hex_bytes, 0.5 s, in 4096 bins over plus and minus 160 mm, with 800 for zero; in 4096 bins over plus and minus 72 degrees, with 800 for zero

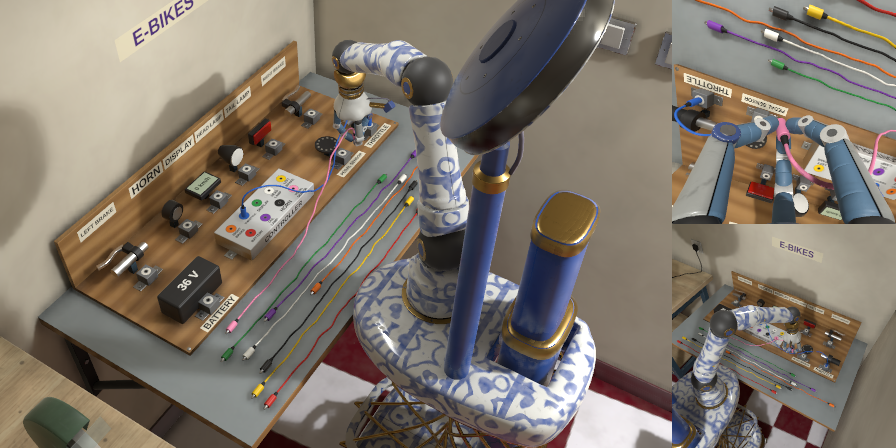R 34 1232 1484, 7 99 7, -69 10 -72, 8, tips 0 -15 145, 9 5 145, -9 5 145. Base. Camera 1387, -1 72 69, 100 1 0

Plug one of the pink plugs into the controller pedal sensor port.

5EBCE57726567FE7DEFEE800800800800800800800800800800800800
